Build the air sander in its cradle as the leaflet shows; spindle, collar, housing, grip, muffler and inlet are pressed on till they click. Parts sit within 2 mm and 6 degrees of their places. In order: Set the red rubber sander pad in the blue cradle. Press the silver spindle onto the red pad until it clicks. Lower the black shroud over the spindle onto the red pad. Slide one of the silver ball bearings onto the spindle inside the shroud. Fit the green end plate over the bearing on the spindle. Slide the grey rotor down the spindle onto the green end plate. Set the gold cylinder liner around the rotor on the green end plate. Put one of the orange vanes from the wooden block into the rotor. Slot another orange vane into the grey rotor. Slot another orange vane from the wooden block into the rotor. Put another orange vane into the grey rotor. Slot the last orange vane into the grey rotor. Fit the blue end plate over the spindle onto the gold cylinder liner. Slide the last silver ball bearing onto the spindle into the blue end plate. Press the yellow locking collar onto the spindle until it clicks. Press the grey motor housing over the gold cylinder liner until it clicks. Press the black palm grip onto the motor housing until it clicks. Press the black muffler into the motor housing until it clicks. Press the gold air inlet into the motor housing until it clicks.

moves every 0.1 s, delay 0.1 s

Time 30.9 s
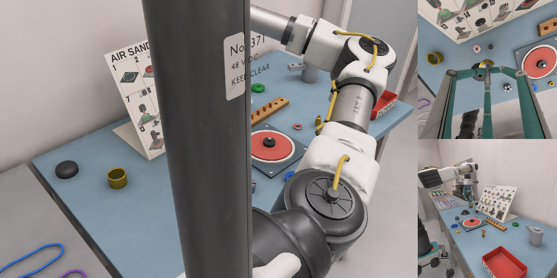C539 R500642444500600500593500464007t500490699i509505699m492505699e580590414

R562495522500551500500
R561497522500551499500
R561498521500551499500
R561501520500551499500
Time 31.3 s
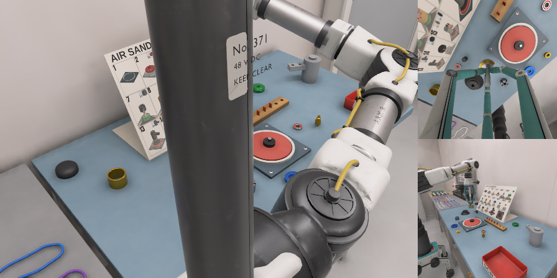C539 R517642450499600500565500424007t500490699i509505699m492505699e592593407

R561504517500551499500
R559507514500549499500
R551510510500543499500
R541513507500534500500
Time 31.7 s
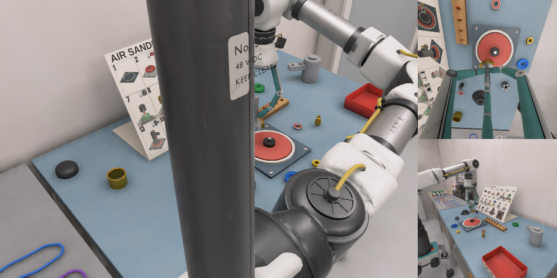C539 R536644456500600499516499401007t500490699i509505699m492505699e601596400

R527514504501523500500
R516514501501513499500
R507511499
R502508498
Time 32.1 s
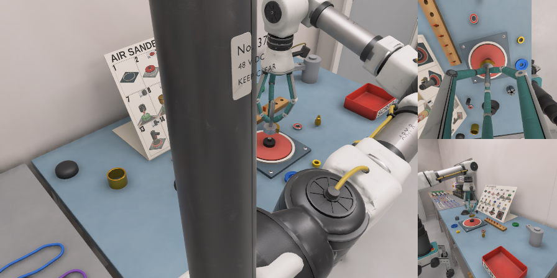C539 R543649458500600500496500400007t500490699i509505699m492505699e605598397

R500504498
R500502498
hold
hold
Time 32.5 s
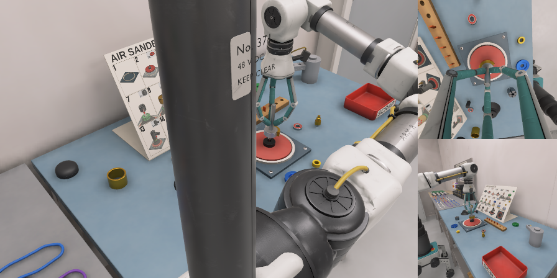C539 R543651458500600500496500400007t500490699i509505699m492505699e605598396

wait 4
R499497499
hold
hold
R499502498
R498507497
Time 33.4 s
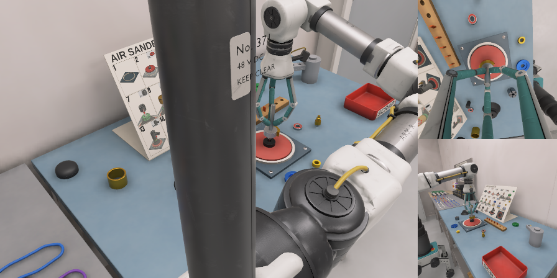C539 R543651458500600500496500400007t500490699i509505699m492505699e605598396

R499510497
R499511497
R500510498
R499509498
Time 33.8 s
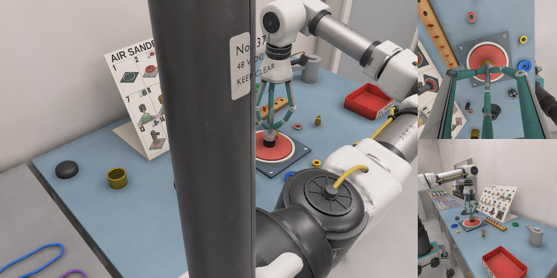C539 R543655458501600500496500400007t500490699i509505699m492505699e605598396

R499508498
R499507498
hold
R500505499
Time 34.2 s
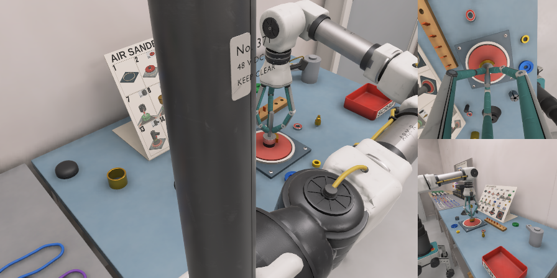C539 R543657457500600500496500400007t500490699i510505698m493504699e606598396

Ri486494495m511493496
hold
R500503499500500500500
hold
hold
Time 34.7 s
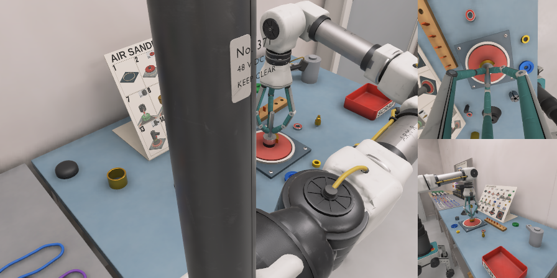C539 R543657457500600501496501400007t500490699i510505698m493505699e606598396

R499499499
R499495499
R499495499
hold
hold
